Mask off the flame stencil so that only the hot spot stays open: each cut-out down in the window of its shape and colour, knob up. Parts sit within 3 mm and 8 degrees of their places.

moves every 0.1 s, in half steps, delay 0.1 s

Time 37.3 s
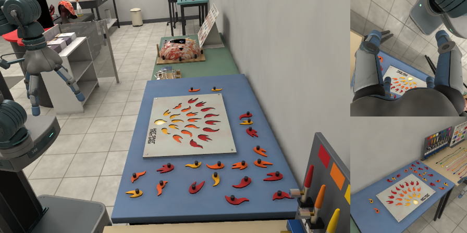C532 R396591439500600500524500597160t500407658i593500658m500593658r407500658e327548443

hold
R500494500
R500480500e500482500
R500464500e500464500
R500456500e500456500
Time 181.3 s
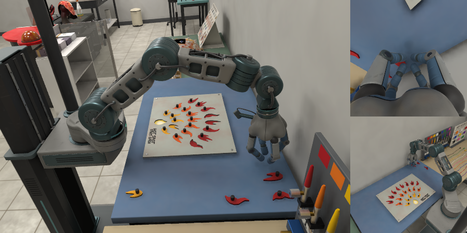C532 R563646410511599500598489518021t500480658i520500657m500520657r480500658e487563420

R516514475495480497500
R506506492
hold
hold
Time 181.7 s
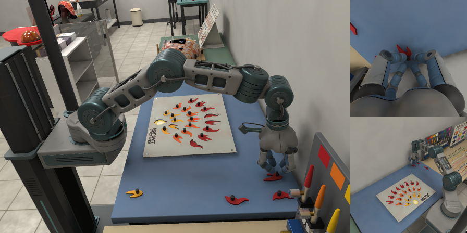C532 R567649402512599500592489537021t500480658i520500657m500520657r480500658e490568416

hold
hold
R499512498
R498524499
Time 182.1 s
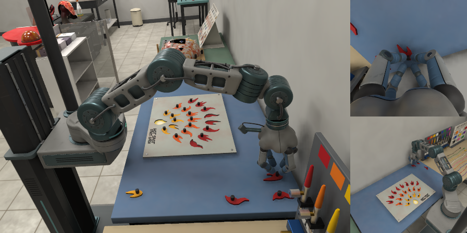C532 R567649402512599499593489536021t500480658i520500657m500520657r480500658e490568416

R498526499
R500518500
R500508500
hold
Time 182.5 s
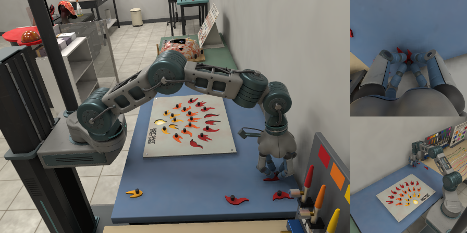C532 R566653402512599499593489536021t500480658i520500657m500520657r480500658e490569416

hold
Rt500505500i496500500m500495500r505500500
hold
Rt500505500i496500500r505500500
Rt500505500i496500500m500495500r506500500
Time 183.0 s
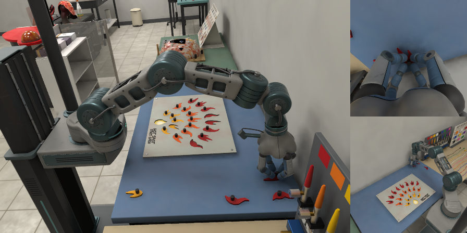C532 R566653402512599499593489536014t500484658i518500657m500517657r483500658e490569416

Rt500505500i496500500m500495500r506500500
Rt500501500i496500500m500498500r506500500
Ri495500500m500500499r500500499
Rt500505497i495500497m500492496r508500496
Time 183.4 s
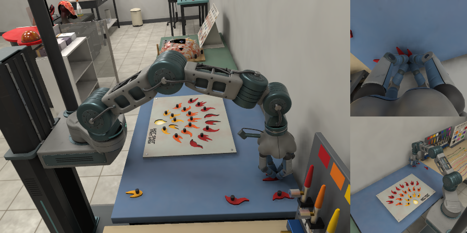C532 R566653401512599499593489536009t500487658i514500658m500515658r487500659e490569416

Rt500510495i489500494m500486493r514500492
Rt500511495i487500492m500483492r517500491
Rt500509496i490500494m500487494r514500493
Ri490500494
hold
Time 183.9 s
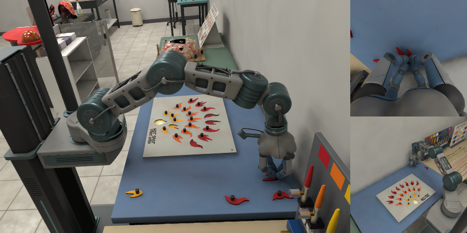C532 R566653402512599499593489536006t500488658i513500657m500513658r487500658e490569416

hold
R500484500
R499468502500496500500
R490458517498482501500
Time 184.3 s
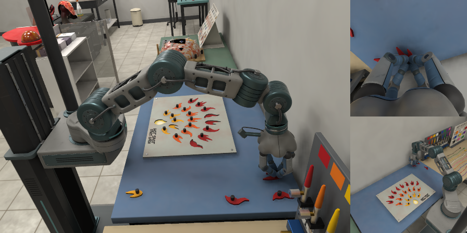C532 R566651402512599499592489536006t500488658i513500657m500513658r487500658e490569416

R481458536497464503500
R466474565495436505500
R455490587494412508500i489500494m500487493r514500492
R450498597494402508500t500510495i487500493m500485492r516500491e468474534
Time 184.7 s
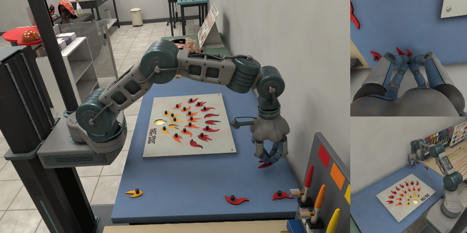C532 R561645412510599500574492567006t500488658i513500657m500513658r487500658e486563419

R448500597494400508500t500511494i486500492m500483491r518500490e468480534
R446500598496400507500i485500491m500483490r518500489
R448500599498400507500
R450500599500400506500
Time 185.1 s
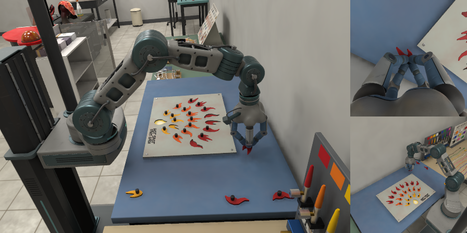C532 R550644433505600501509498600006t500488657i513500657m500513658r488500658e479557427

R450500597500400506500
R448500597502400506500
R448498597504400507500
R448500597504400507500
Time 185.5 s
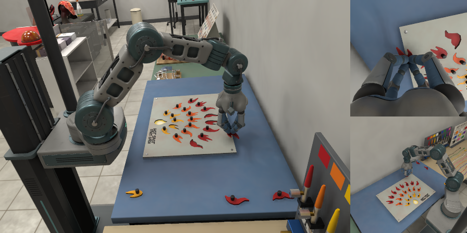C532 R538645454499600502438497579006t500488657i513500657m500513657r488500658e474554435

R450500597505400505500e489504534
R451500592507406504500e490504532
R456500581507416504500
R468506558507438502500
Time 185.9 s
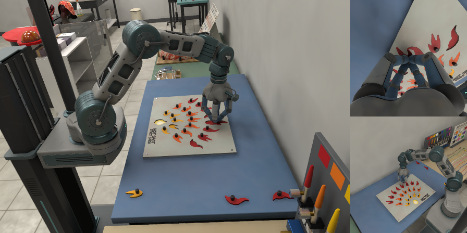C532 R527644474493600503402493519006t500488657i513500657m500513657r488500658e472553442

R481512536505464503500
R492510515502484501500
Rt500509495i488500493m499485492r515500491
Rt500508496i490500495m499488494r513500493
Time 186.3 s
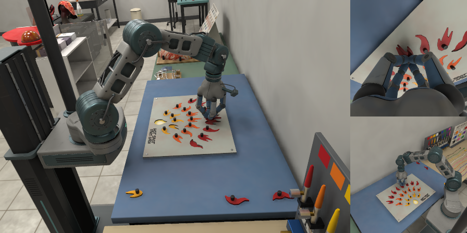C532 R524646481491600504401491494006t500488657i513500657m500513657r488500658e472554446

Rm499488494
Rm499488494
R499510498502502499500
R498520499
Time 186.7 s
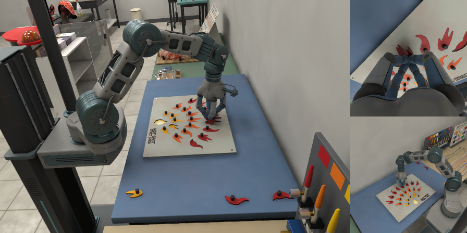C532 R524646481491600504401492494006t500488657i513500657m500513658r488500658e472554446

R498520499
R500516500
R499512498
R499510498
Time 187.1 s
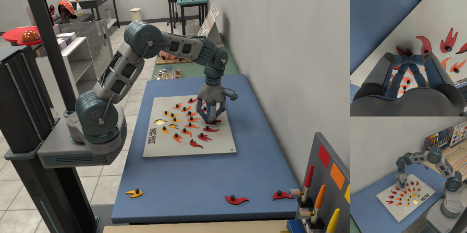C532 R524651481491600505401492495006t500488657i513500657m500513658r488500658e472555446

hold
hold
hold
Rt500504498i495500497m500494497r507500497
Rt500500501i501500500m500499500r501500500
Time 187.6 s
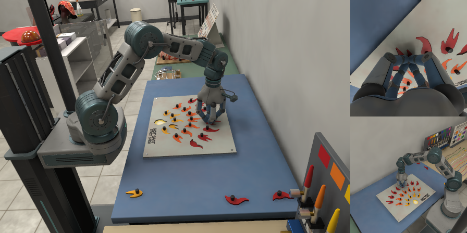C532 R524651481491600505400492495006t500488657i513500657m500513658r488500658e473555446

Rt500498500i502500500m500502500r498500500
Rt500496500i504500500m500504500r496500500
Rt500491499i509500500m500509499r491500499
Rt500491499i508500500r491500499
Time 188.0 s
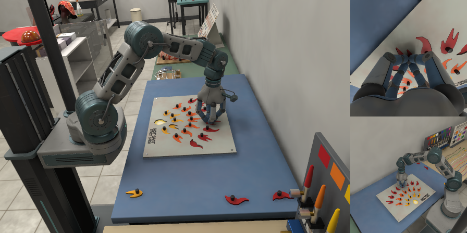C532 R524651481492600505400492495011t500486658i515500657m500516658r485500658e473555446

Rt500494500i504500501m500505500r494500500
Rt500498500i501500500r498500500
R500490500
R500474500
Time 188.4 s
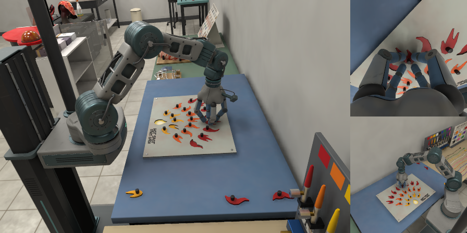C532 R524651481492600505400492495026t500477657i522500658m500523658r478500658e473555446

R493468491500506500500
R481474476498518501500
R464484452496538501500
R444494426494558502500
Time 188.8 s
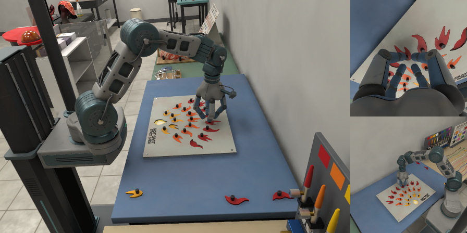C532 R521646478492600505400492504026t500477657i522500657m500523658r478500658e467550442

R430498409494570502500
R426500404494574502500
R428500404492576502500
R428500406492574502500
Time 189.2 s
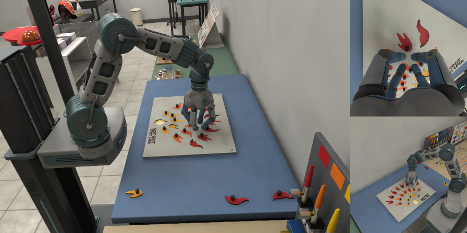C532 R508645461494600505412493548026t500477657i522500657m500523658r478500658e455545433

R428500406494574502500
R428500406494574502500
R428500406494574502500
R428500406494574500500
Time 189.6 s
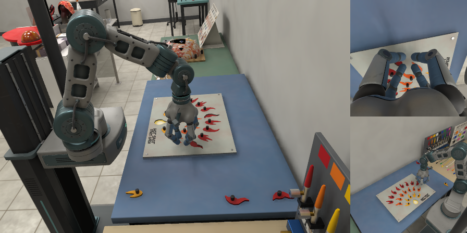C532 R493645440496600503452495587026t500477657i522500657m500523658r478500658e438540424

R428500406494574500500
R428498406496574501500
R428500406496574501500
R428500406496574499500
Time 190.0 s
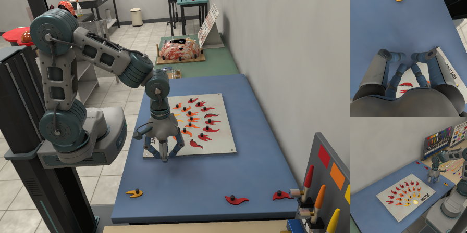C532 R477645420498600502506498600026t500477657i522500657m500523658r478500658e421537417

R431504409498572499500
R435510414498568499500
R448514431498554499500e469506492
R465516456498536501500e483506492
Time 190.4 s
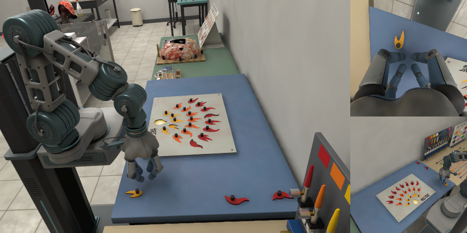C532 R463646400500600501556499583026t500477657i522500657m500523658r478500658e409536415

R482512478498520501500
R495506491
hold
hold
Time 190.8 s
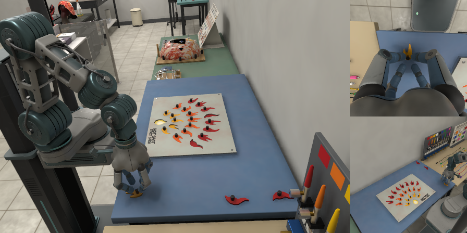C532 R458649393500600500570500571026t500477657i522500657m500523658r478500658e407537414

hold
R500514500t500505500i496500500m500494500r506500500
R499528498
R499526498t500505500
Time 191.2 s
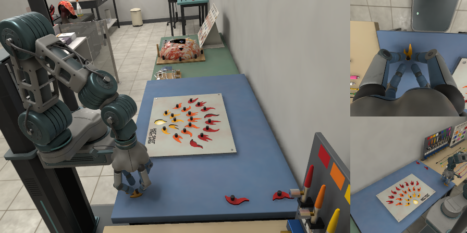C532 R458650393500600500570500571024t500478657i521500657m500522658r479500658e407537414

R500514500t500505500i496500500m500494499r506500499
Rt500505500i496500500m500494499r506500499
R500502500t500505500i496500500m500495500r505500500
Rt500505500i496500500m500495500r505500500
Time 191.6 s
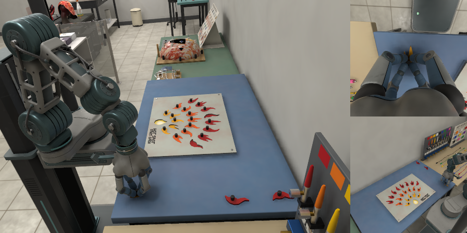C532 R457654393500600500570500571010t500485658i516500657m500515657r486500657e410538412

Rt500501500i499500500m500499500r501500500
Rt500505497i494500497m500493496r507500496
Rt500509495i488500493m500487492r513500492
Rt500512493i484500490m500482489r517500489
Rt500511494i485500491m500483490r516500490
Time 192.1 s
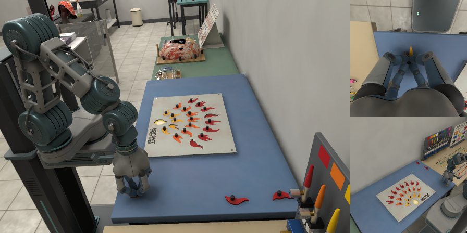C532 R457654393500600500570500571006t500487658i514500657m500513657r488500657e410538412

Rr515500491
Rm500484491
R500496500i486500492
R500484500
R501470504500498500500
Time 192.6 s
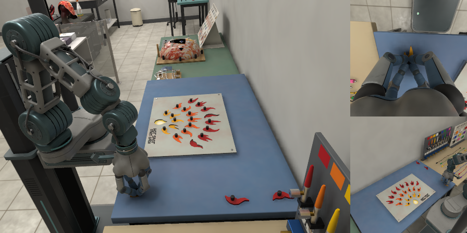C532 R457653393500600500570500571006t500488657i514500656m500512657r489500657e410538413

R506460521500482500500
R515460546500462500500
R526476580500434500500
R534492609501410502500
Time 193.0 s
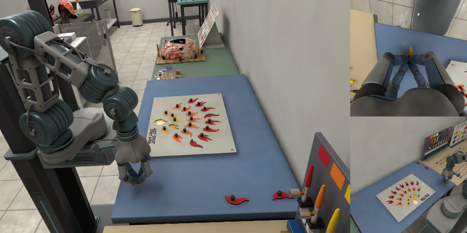C532 R460645400501600500555500584006t500488657i514500656m500512657r489500657e405536416

R538500622501398502500
R538500624502396499500
R538500622502398499500
R538500622502398499500
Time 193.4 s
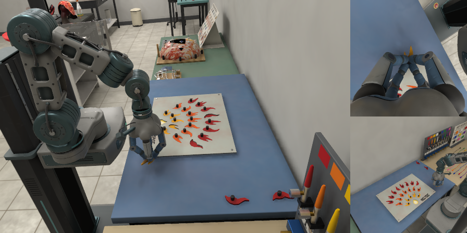C532 R468645426500600500482500598006t500488657i514500656m500512657r489500657e410536418

R540500622500398500500
R538500622500398500500e568508537
R538500622502398501500e568510546
R536500623502400501500
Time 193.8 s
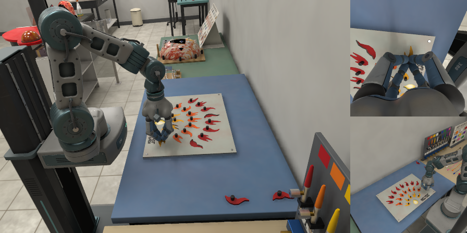C532 R477645456499600499414500550006t500488657i514500656m500512657r489500657e428537426

R538500616502404499500
R534500603502414499500
R522506573502438499500
R514512544501464498500
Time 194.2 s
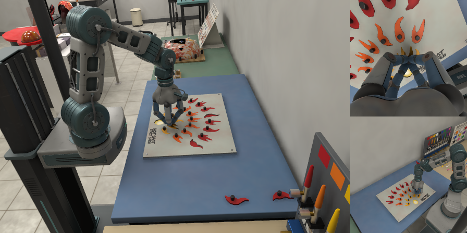C532 R483645476499600499400499495006t500488657i514500656m500512657r489500657e439539435

R507508519501484498500
R502502506
R500500500502500499500
hold
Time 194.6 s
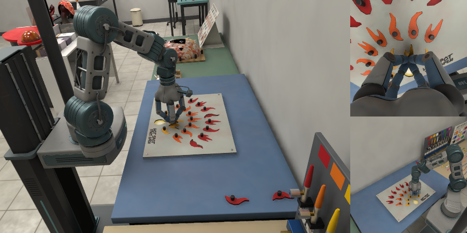C532 R484647480500600500401500483006t500488657i514500656m500512657r489500657e442540439

R499502498
R498510499
R496520499
R498520499
